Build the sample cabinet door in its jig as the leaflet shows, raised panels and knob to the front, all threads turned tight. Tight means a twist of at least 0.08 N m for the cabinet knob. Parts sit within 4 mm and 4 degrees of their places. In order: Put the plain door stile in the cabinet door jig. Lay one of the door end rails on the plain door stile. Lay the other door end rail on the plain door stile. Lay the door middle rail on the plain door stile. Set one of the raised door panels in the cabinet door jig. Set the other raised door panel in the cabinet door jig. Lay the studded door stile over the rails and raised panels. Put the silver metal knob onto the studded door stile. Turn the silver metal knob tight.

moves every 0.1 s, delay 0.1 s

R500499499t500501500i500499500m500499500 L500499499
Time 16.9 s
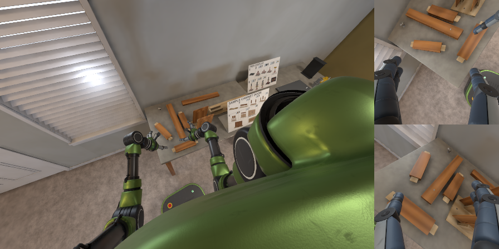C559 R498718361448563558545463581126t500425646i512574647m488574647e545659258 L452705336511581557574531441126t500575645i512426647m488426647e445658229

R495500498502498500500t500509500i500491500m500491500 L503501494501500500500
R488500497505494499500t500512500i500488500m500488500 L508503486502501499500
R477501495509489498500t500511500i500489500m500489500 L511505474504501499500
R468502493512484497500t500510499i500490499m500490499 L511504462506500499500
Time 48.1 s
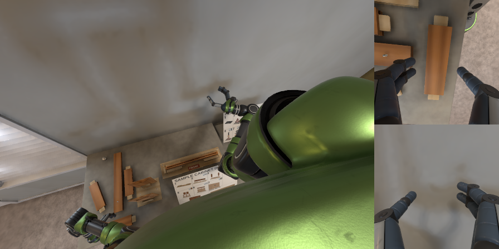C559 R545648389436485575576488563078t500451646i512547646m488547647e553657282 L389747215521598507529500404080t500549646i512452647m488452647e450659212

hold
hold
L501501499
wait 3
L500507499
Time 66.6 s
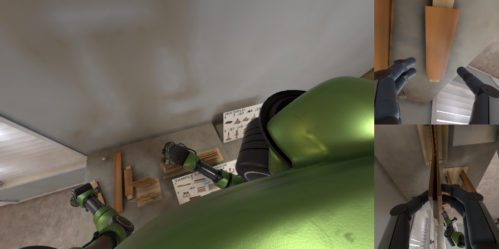C559 R469696302466593491528501404012t500485645i512514645m488514645e570655253 L344747256486597518420500440079t500549646i512452647m488452647e435658219

R501509499
R501506499
hold
hold
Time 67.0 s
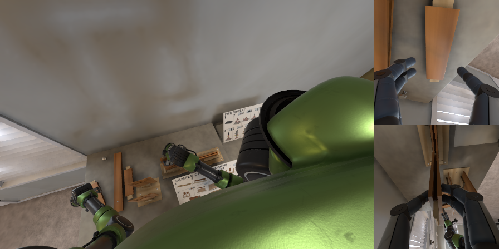C559 R469699302465593491528501404012t500485645i512514645m488514645e571655253 L344747256486597518420500440079t500549646i512452647m488452647e435658219

hold
R502500499
hold
R502501499
hold
R501502499
R501503499
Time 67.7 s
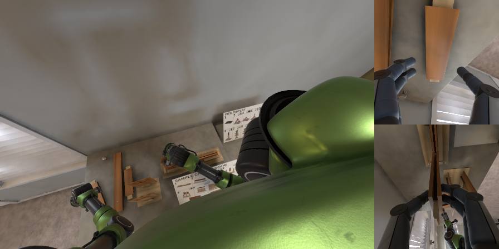C559 R470699302465593491528501404012t500485645i512514645m488514645e571654252 L344747256486597518420500440079t500549646i512452647m488452647e435658219

R501505499
R501507499
R501510500
R501512500
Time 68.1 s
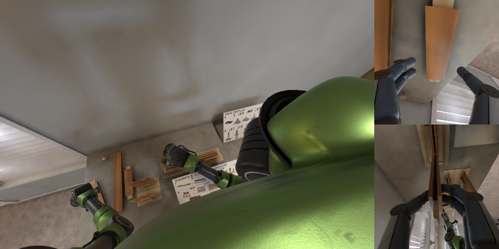C559 R470701302465593491528501404012t500485645i512514645m488514645e572654252 L344747256486597518420500440079t500549646i512452647m488452647e435658219

R501511499
R501509499
R501507499
R501507499
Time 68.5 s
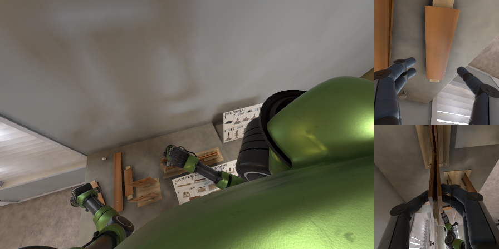C559 R470705302465593491528501404012t500485645i512514645m488514645e572654252 L344747256486597518420500440079t500549646i512452647m488452647e435658219

R501505499
hold
hold
Rt500523489i500482492m500478490 L501506500
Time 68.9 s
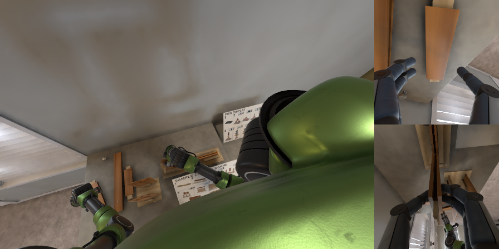C559 R469706302465593491528502404012t500485645i512514645m488514645e572654253 L343747256486597518420500440079t500549646i512452647m488452647e435658219

R501500500t500508497i500494498m500492497 L501514499
R501494500t500499500i500501500m500501500 L501520499
R501486500t500498500i500502500m500502500 L500521499
R501475499t500497500i500503500m500503500 L501521499
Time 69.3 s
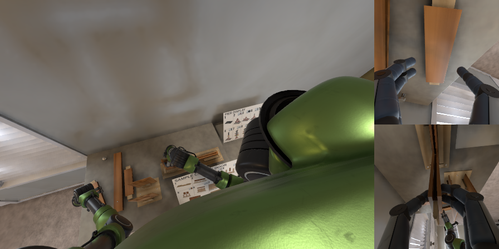C559 R470706302465593491528501404016t500482646i512516646m488515646e572654252 L344752256486597518420500440079t500549646i512452647m488452647e433658220

R501469499t500497500i500504500m500504500 L501519499t500496500i500504500m500504500
R501466499t500491499i500510500m500509500 L501516499t500495500i500505500m500505500
R501467499t500492500i500508501m500508501 L501513499i500505500
R501471499499500500500 Lt500495500i500505500m500505500
